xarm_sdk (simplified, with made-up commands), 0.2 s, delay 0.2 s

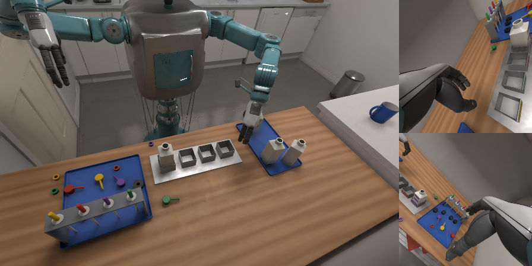R 373 -416 395, 0 0 -100, 100 0 0, 96, tips 15 -12 123, 21 106 124, 4 106 125. L 626 96 186, 1 0 -100, -77 63 -1, 35, tips 15 -22 125, 24 -72 125, 6 -73 125. Base. Camera 959 -300 710, -57 35 -75, 42 90 10
right.set_servo_cartesian([373.2, -415.7, 395.0, 179.9, -0.2, 90.1])
right.set_gripper_position(850)
right.move_thumb(15.0, -12.0, 123.1)
right.move_index(21.2, 105.6, 124.3)
right.move_middle(4.0, 106.3, 125.3)
left.set_servo_cartesian([626.4, 96.4, 186.3, -179.7, 0.2, -129.3])
left.set_gripper_position(313)
left.move_thumb(14.9, -21.8, 124.6)
left.move_index(23.8, -71.8, 125.2)
left.move_middle(6.1, -72.5, 125.4)
base.move(0.0, 0.0, 0.0)

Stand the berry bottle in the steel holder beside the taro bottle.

right.set_servo_cartesian([373.2, -415.7, 394.5, 179.9, -0.2, 90.1])
left.set_servo_cartesian([658.9, 196.9, 175.6, -180.0, 0.2, -123.8])
left.move_thumb(15.6, -21.5, 123.8)
left.move_middle(6.1, -71.8, 124.7)
base.move(0.0, -0.1, 0.0)
